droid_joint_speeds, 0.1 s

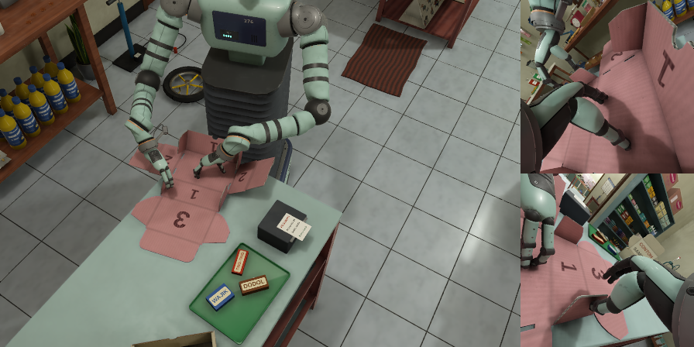R joints 42 20 -11 82 68 -70 -5, 618 -117 864, 21 21 -96, 70 65 29, 45, tips 12 10 105, 18 67 105, 4 67 105. L joints 56 29 -52 85 79 -65 7, 515 -1 813, 1 -2 -100, -43 90 -2, 78, tips 12 6 105, 18 -86 105, 4 -85 104. Torso joints 237. Base. Camera 1463 382 2180, -58 -13 -80, -23 97 2

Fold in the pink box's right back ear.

[0.15, -0.20, -0.21, -0.20, -0.41, -0.04, 0.32, 0.47, 0.000, 0.000, 0.000, 0.000, 0.000, 0.000, 0.000, 0.000, 0.000, 0.00, 0.00, 0.00, 0.00, 0.00, 0.00, 0.00, 0.00, 0.000, 0.000, 0.000, 0.000, 0.000, 0.000, 0.000, 0.000, 0.000, 0.000, 0.000, 0.000, 0.00]
